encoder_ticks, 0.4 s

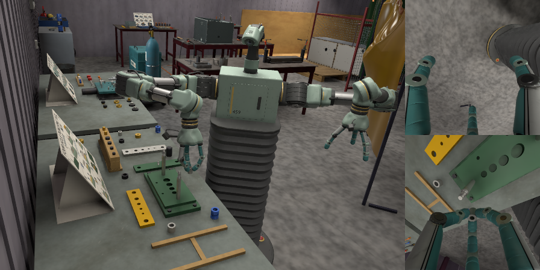R joints 103 50 -99 124 -120 93 81, 454 -200 161, 20 9 -98, -81 58 -11, 13, tips 0 -14 146, 12 7 146, -13 7 146. L joints 122 86 -98 132 -122 135 -92, 290 403 229, 0 0 -100, 0 -100 0, 142, tips 0 82 147, 71 -41 147, -71 -41 147. Torso joints 380. Base. Camera 1469 -93 753, -91 -6 -41, -10 99 7
3220,2619,921,3453,684,3106,2966,13,0,-14,146,12,7,146,-13,7,146,3440,3030,933,3547,658,3582,998,142,0,82,147,71,-41,147,-71,-41,147,380,0,0,2048

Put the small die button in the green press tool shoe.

3200,2746,903,3475,682,3063,2826,0,0,-6,141,1,1,140,-2,0,140,3438,3029,932,3544,657,3581,998,142,0,82,147,71,-41,147,-71,-41,147,380,0,0,2048
